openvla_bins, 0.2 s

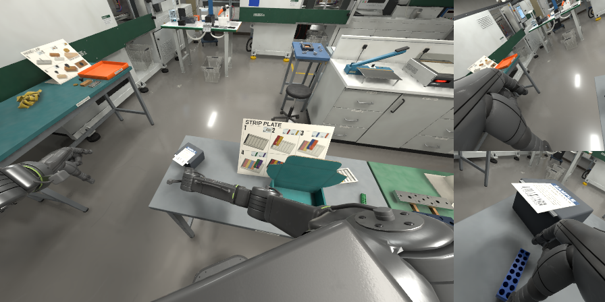R -213 147 779, -34 60 73, 2 -77 64, 60, tips 13 -10 103, 13 89 104, 6 36 62, -8 34 55, -18 33 50. L -404 42 446, 11 33 94, 38 86 -34, 59, tips 13 10 103, 13 -86 105, 5 -36 62, -9 -34 56, -18 -33 50. Base. Head -19 50. Camera 725, 0 -64 -77

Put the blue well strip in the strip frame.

126 131 132 128 128 128 190 128 128 128 128 128 128 128 128 128 128 128 128 128 128 128 128 128 128 128 128 128 185 128 128 128 128 128 128 128 128 128 128 128 128 128 128 128 128 128 128 128 128
